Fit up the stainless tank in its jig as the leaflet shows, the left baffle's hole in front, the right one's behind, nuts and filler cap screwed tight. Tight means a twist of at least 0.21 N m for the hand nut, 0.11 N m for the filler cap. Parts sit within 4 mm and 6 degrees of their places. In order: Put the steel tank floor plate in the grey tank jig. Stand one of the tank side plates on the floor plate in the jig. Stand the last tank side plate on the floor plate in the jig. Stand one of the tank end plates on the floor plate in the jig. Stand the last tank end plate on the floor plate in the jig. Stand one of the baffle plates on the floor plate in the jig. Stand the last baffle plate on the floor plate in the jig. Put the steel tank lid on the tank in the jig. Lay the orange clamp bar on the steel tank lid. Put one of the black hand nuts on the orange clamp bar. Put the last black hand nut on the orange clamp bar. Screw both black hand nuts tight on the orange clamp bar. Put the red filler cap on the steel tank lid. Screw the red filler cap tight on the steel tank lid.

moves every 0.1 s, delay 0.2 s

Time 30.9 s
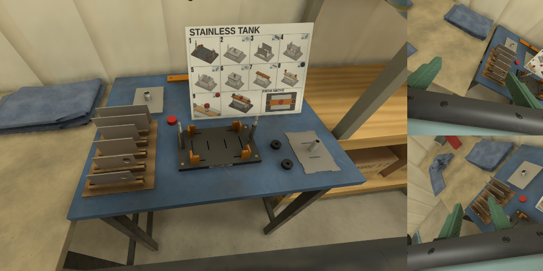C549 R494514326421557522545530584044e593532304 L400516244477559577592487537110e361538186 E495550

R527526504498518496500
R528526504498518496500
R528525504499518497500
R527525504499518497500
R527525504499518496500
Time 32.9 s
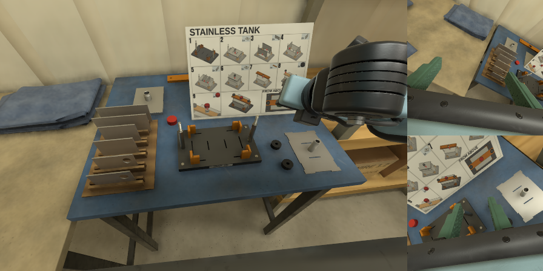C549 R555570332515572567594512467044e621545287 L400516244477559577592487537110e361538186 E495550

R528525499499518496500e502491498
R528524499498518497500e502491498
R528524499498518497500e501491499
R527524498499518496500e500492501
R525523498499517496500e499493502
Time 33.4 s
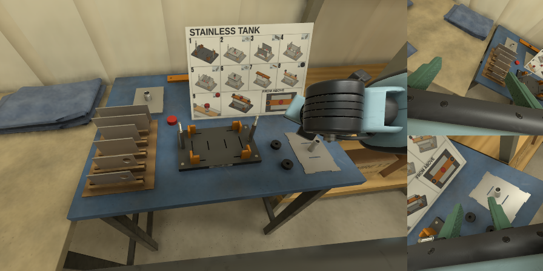C549 R570583331541572556578505437044e623542286 L400516244477559577592487537110e361538186 E495550

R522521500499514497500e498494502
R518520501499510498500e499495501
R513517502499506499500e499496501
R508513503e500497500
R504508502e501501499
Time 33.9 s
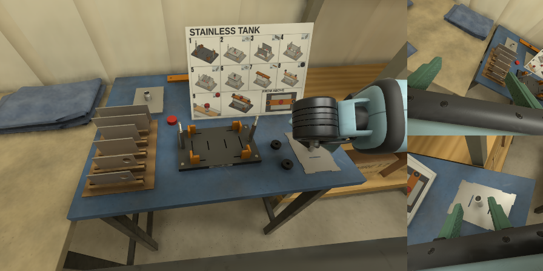C549 R582595331557571542559500419044e622539286 L400516244477559577592487537110e361538186 E495550

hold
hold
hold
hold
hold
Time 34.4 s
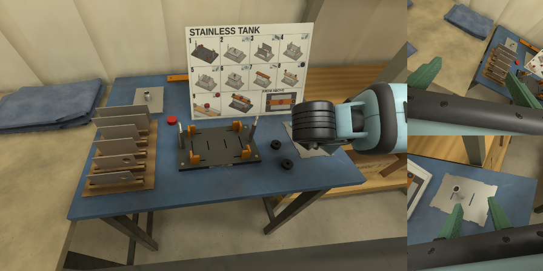C549 R584598332558571541558500419044e622538286 L400516244477559577592487537110e361538186 E495550

hold
R501502508
R503503517
R505505526
R507507531
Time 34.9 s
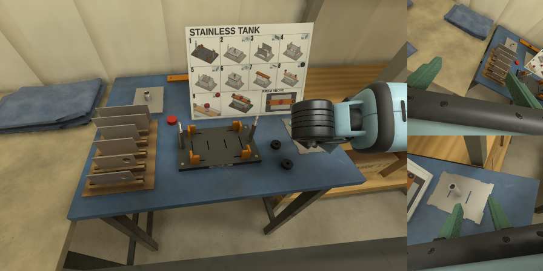C549 R584598334558571541558500419044e622539286 L400516244477559577592487537110e361538186 E495550

R509511529500501501500
R509514524
R509517518501500500500e497504503
R509518513
R508516508
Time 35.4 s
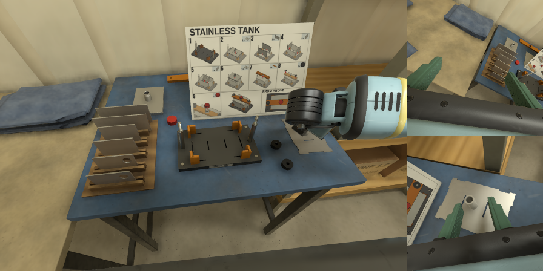C549 R588604348558571540557500418044e620541289 L400516244477559577592487537110e361538186 E495550

R506514505
R503508502
hold
hold
R500500500500500500460
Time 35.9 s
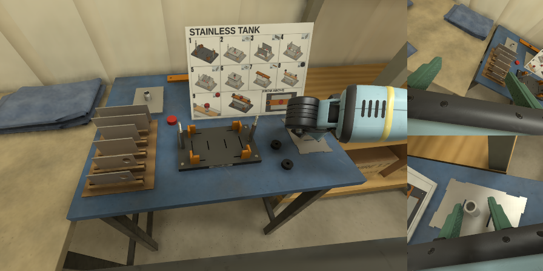C549 R591611351558571541558500418044e619543289 L400515244477559577592487537110e361538186 E495550

R500500500500500500460
R500500500500500500466
hold
hold
hold
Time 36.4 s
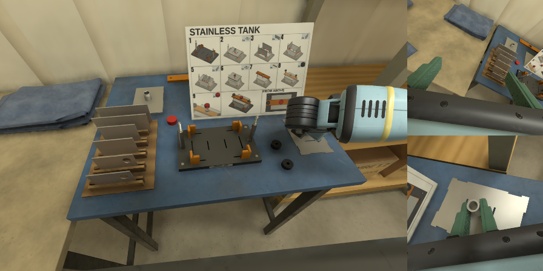C549 R592611351558571541558500418018e619543289 L400516244477559577592487537110e361538186 E495550

hold
hold
R501500500
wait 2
R501491500
R500482500
R499470501
R498462500500499500500e505483495
R494455499500497500500e504479495
R489451499500494500500e503478495
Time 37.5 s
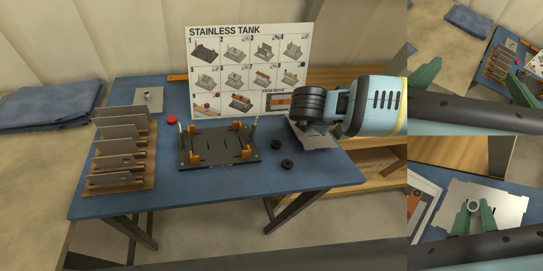C549 R592602351557571541558500418018e620541288 L400515244477559577592487537110e361538186 E495550

R480455498500489500500e503481495
R473463498501485499500e501484497
R469475497501482499500e499489499
R467485497500481500500e497492501
R467490497500482500500e498493501
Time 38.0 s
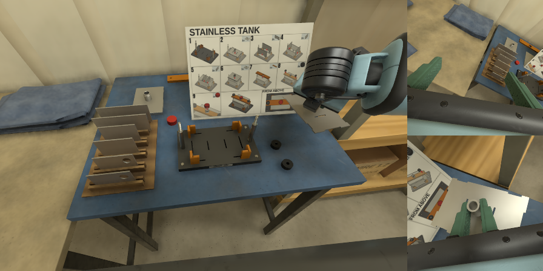C549 R582580351549571551572500431018e622531286 L400516244477559577592487537110e361538186 E495550

R467490496500482500500
R467489496500481500500
R467491496500481500500
R467491496501482500500
R467491495501482500500e496494502
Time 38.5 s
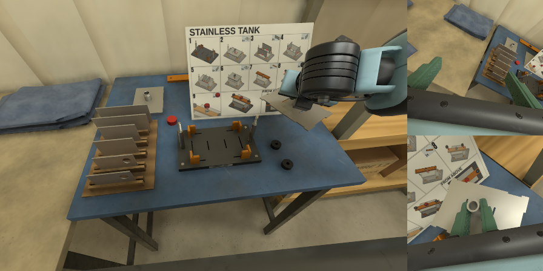C549 R564575349528571565592500461018e620527286 L400516244477559577592487537110e361538186 E495550

R467490495500481500500e495494502
R467490494500481500500e495494502
R467491494500481500500e494495503
R467490495500482500500e495494503
R467490494500482500500e494496504
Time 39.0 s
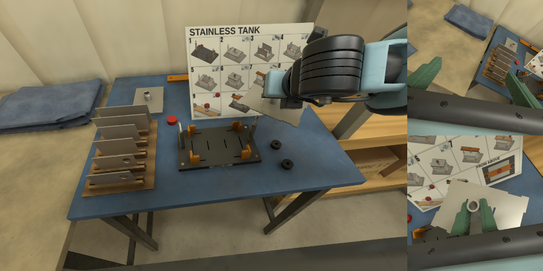C549 R546570346504571571600500495018e618525288 L400516244477559577592488537110e361538186 E495550

R467490494501481500500e493497504
R467491494501481501500e494496503
R467492493500482501500
R467496493500482500500
R467503493500482500500
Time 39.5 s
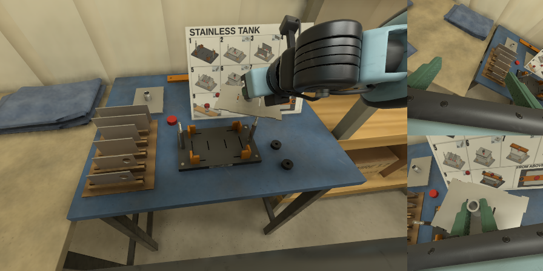C549 R528565343479571568596500529018e615522290 L400516244477559577592488537110e361538186 E495550

R470520493500483500500e491509510
R474533494500484500500e493516509
R482543495500489500500e495522509
R490545497500494501500e496526507
R497543498e497526505
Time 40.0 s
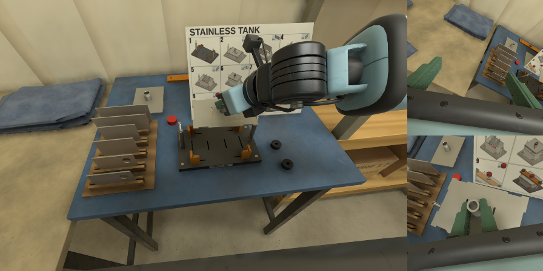C549 R512575340459571558582500558018e610527295 L400516244477559577592487537110e361538186 E495550

R500534499e499521503
R501526499500500500500e498516502
R501517499e499510501
R500508499
hold
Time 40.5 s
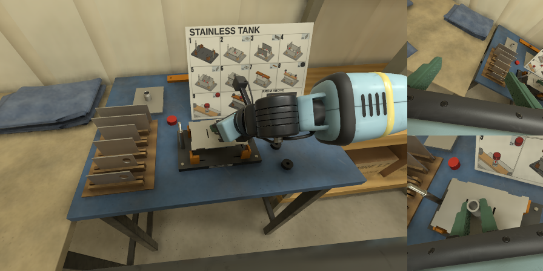C549 R510594340457570556580501560018e608539297 L400516244477559577592487537110e361538186 E495550

hold
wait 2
R502500499
R503502498
R502503498
R501504499
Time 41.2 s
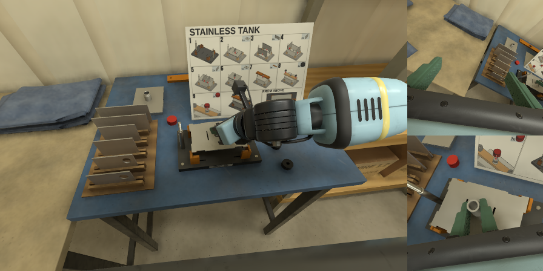C549 R510596340457571556580501560018e608540297 L400516244477559577592487537110e361538186 E495550

R500504499
R500504499
R500504500
R500504500
R500504500
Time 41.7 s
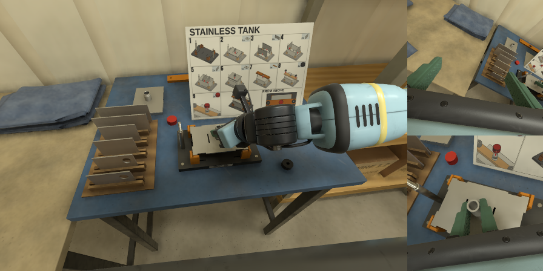C549 R511598339457571556580501560018e608542297 L400516244477559577592487537110e361538186 E495550

R500504499501500500500
R500505499
R500504499
R501504500
R500504500
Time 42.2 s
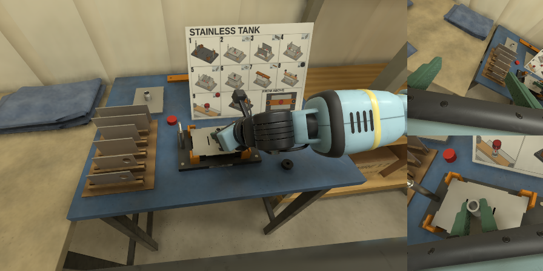C549 R511601339457570557580500560018e608544297 L400516244477559577592487537110e361538186 E495550

R500504500
R500504499
R500504499
R500504499e500500500
R500504500e498499501
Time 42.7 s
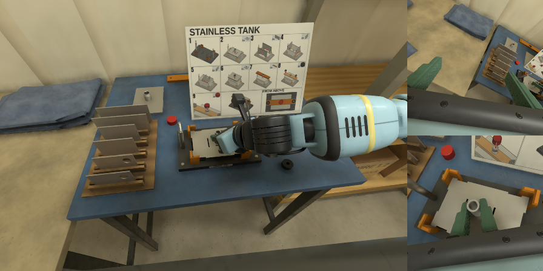C549 R511604339457570557580500560018e608546297 L400516244477559577592487537110e361538186 E495550

R500504500
hold
hold
hold
R501500500500500500516
hold
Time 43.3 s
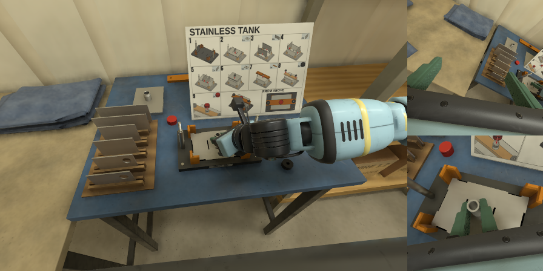C549 R511606339457570557580500560018e607547298 L400516244477559577592487537110e361538186 E495550

hold
hold
hold
hold
R502494497
R505487494
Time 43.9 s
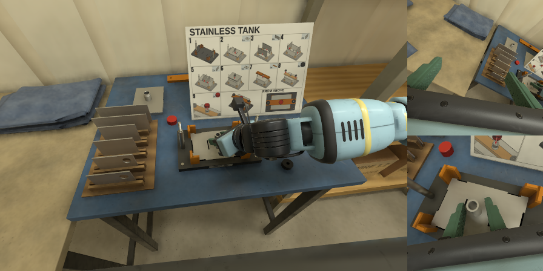C549 R511606339457570557580500560034e608547297 L400516244477559577592487537110e361538186 E495550

R509480490
R515478488
R526479486500501500500e526486481
R536482484e534488472
R542483486501501501500e538489464
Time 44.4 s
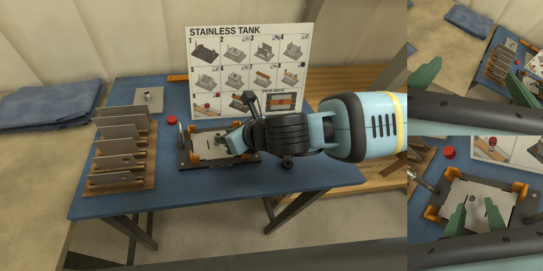C549 R516598334457570557580500560034e613543294 L400516244477559577592487537110e361538186 E495550

R544483491e540492458
R544481500e535492457
R542480509500501500500
R537481519
R532483525501501501500
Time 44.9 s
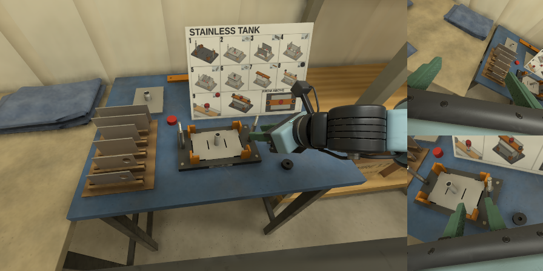C549 R539588330457569558581500559034e632537275 L400515244477559577592487537110e360538187 E495550

R526487525
R521490520
R515492515
R510494510500501500500
R505497506
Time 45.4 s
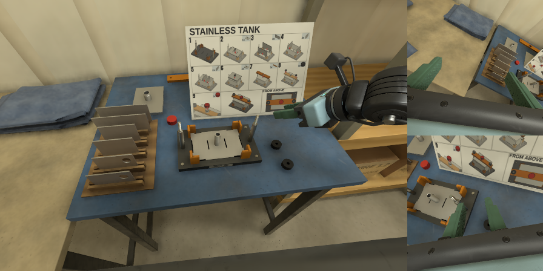C549 R554580341457568560582501558034e639536263 L400515244477559577592487537110e360538187 E495550

hold
R500500500
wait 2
L500499501
L501498504501500499500e500499499
L502496508502501498500e500498500
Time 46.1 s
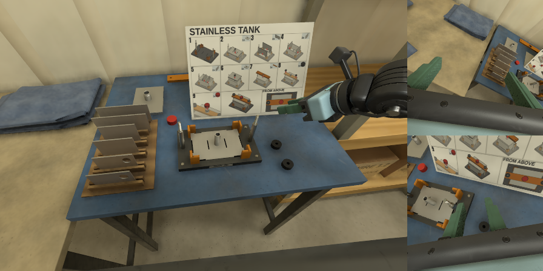C549 R556579343458568560582501557034e639536263 L400515244477559577592487537110e360538187 E495550

L502495512503501497500
L502493516504502496500
L504491520504502494500e497496510
L505488524505502493500e497494510
L505487528507502493500e497495513
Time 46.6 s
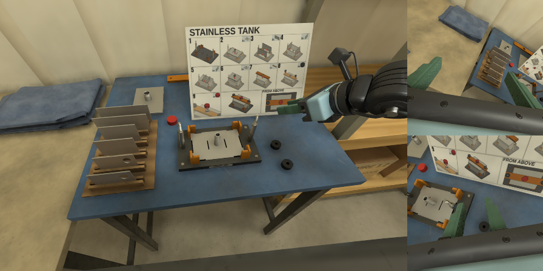C549 R556579344458568560582500557034e639536263 L401513250481557580592482534110e360537189 E495550

L506486532507503491500e496496515
L506486536508504490500e497497516
L507485540509503489500e496498518
L508485543509503488500e496497520
L508485546509504487500
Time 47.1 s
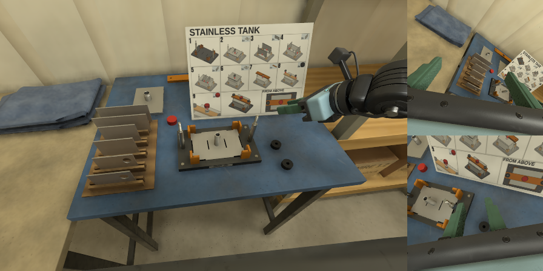C549 R556579344458568560582500557034e639536263 L403507266494550587589464527110e358535196 E495550

L508487548510504487500
L508489550510504486500
L508491552510504485500
L508495554510505484500
L509499555510505484500e498510527
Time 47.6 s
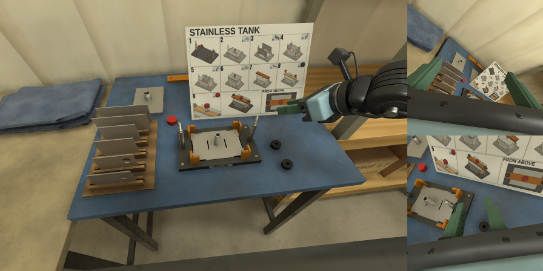C549 R556579344458568560582500557034e639536263 L408500291511534593579440513110e356535209 E495550

L509504554510505484500e500515529
Re499499499 L510509553510505484500e502519527
L510513551510506485500e503521526
R500499500501500500500 L510516548510506486500e504522524
L511520544511506487500e505526522
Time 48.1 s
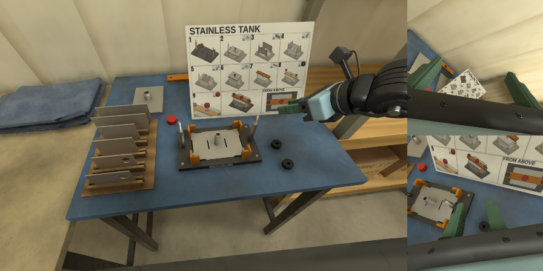C549 R556579343458568560582501557034e639535263 L413500320527512596558419494110e356541224 E495550

R500500500 L511519538512507488500e507527521
L510518533513507491500e508527519
L509517529515506494500e509526518
L508513524517506497500e511525518
L508509520519506501500e511523517
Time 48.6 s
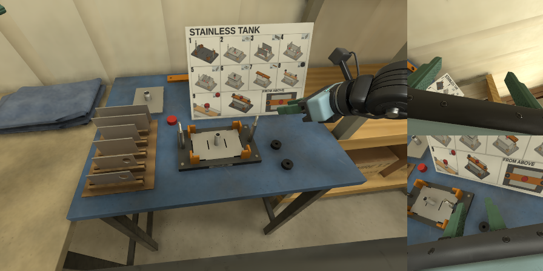C549 R556579343458568560582500557034e639536263 L419510342539485591536412470110e359555236 E495550

L509506515520506505500
L511506512521506509500
L512506509521505513500e512513518
L513507508520505516500e512509519
L515511507518505518500e512506519
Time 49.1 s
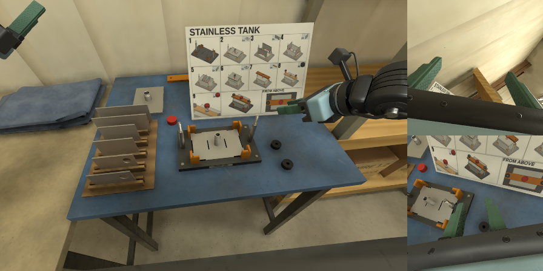C549 R556579344458568560582500557034e639536263 L424515352551458575534430437110e365566246 E495550

L517517507517505520500e511504519
L519521507515506522500e511501519
L518527508512506523500e511500519
L517531508510507524500e511498518
L516538508507507524500e511497517
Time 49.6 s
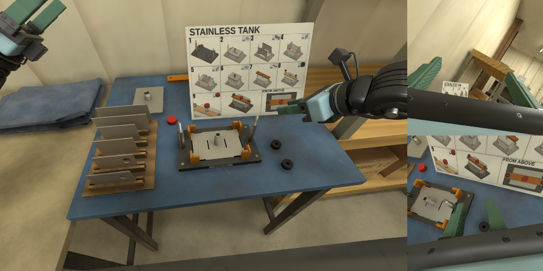C549 R556579344458568560582500557034e639536263 L433522356573458553544469416110e372569256 E495550

L513540507505507524500e511496516
L510543507503507524500e511496516
L507544507501507524500e510495516
L504544506499507523500e510494515
L501542504498507522500e510494514
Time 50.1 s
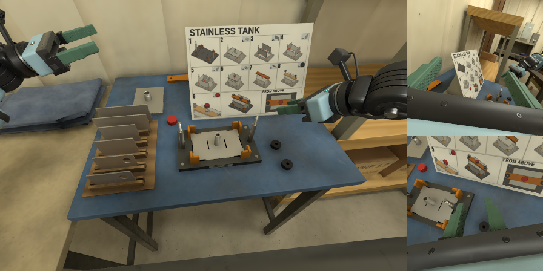C549 R556579344458568560582500557034e639536263 L441543360592489538538500408110e378569266 E495550

L497541502497506521500e509494512
L495539501495506520500e509495511
L493535500495506518500e509494511
L492533499494505517500e508495510
L490527498495504515500e507495508
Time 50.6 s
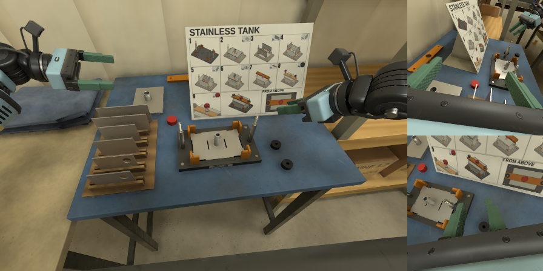C549 R556579344458568560582500557034e639536263 L440565362592528526524509403110e383566273 E495550

L490525497495504514500e507496507
L490520498495503512500e506495507
L491518498495502510500e505496506
L492514497496502508500e504497504
L493510497497502507500e503497504
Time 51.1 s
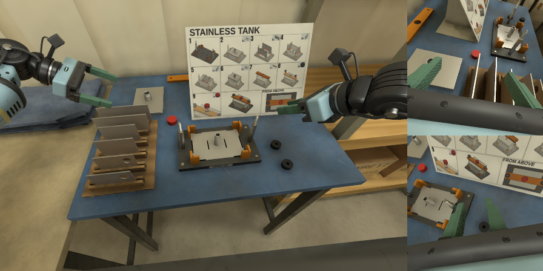C549 R556579344458568560582500557034e639536263 L435580362583554515515505401110e387563277 E495550

L495507498497501505500e502498503
L497504499498500503500
L499502500
hold
hold
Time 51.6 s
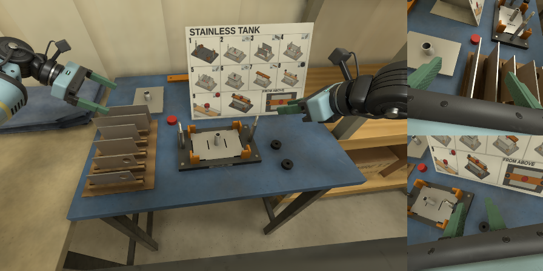C549 R556579344458568560582500557034e639536263 L432585360576564510512500401110e388562279 E495550

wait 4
L501500500500500500460
L501500500500500500460
L500500500500500500460
L500500500500500500460
L500500500500500500460
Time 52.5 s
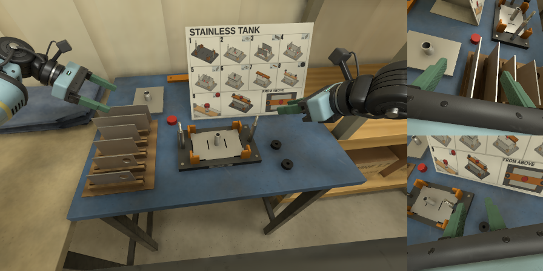C549 R556579344458568560582500557034e639536263 L432585360576564510512500401086e388562279 E495550

L500500500500500500460
hold
hold
hold
hold
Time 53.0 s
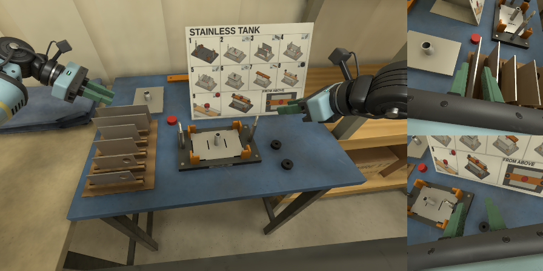C549 R556579344458568560582500557034e639536263 L432585360576564510512500401024e388562279 E495550

L500501500
L503506500
L507511499500501500500
L509515499
L510517500
L511517500
L510516501
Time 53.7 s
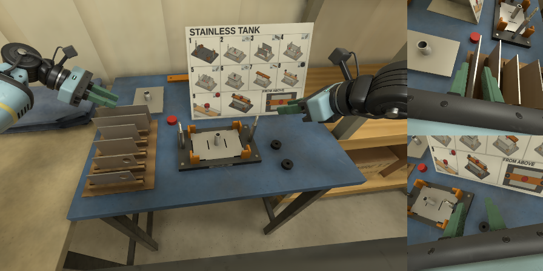C549 R556579344458568560582500557034e639536263 L434590360576564509511501401024e389564278 E495550

L507513501
L505510501
L503505500
hold
L500500500
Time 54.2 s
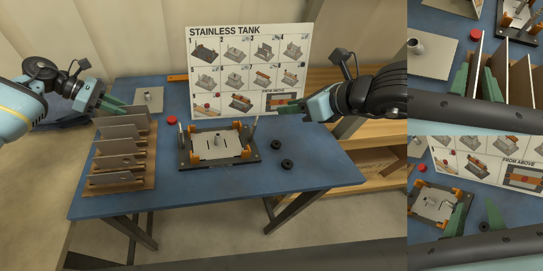C549 R556579344458568560582500557034e639536263 L439597361576564509511500401024e391568279 E495550

L500500500500500500476
hold
hold
hold
hold
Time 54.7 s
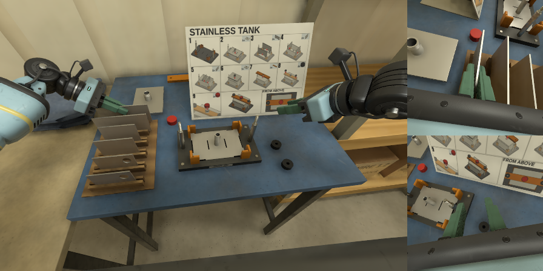C549 R556579344458568560582500557034e639536263 L439598361576564509511501401003e391568279 E495550

hold
L500491500
L501481500
L504469500
L509467501
L525474505
